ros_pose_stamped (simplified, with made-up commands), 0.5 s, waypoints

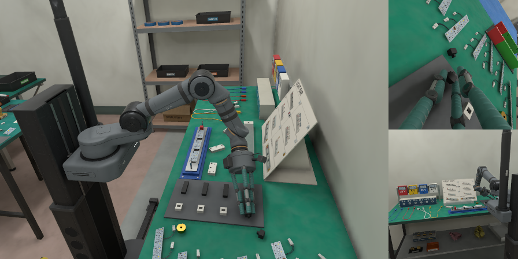R 630 -120 37, 15 -81 -57, 9 -56 82, 26. Base. Camera 600 -778 734, -17 85 -50, 98 16 -7
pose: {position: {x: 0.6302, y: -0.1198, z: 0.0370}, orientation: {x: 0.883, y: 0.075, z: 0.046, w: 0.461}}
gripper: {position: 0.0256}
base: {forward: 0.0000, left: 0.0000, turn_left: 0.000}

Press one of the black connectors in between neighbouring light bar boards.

pose: {position: {x: 0.6075, y: -0.0753, z: 0.0611}, orientation: {x: 0.895, y: -0.143, z: 0.104, w: 0.411}}
gripper: {position: 0.0229}
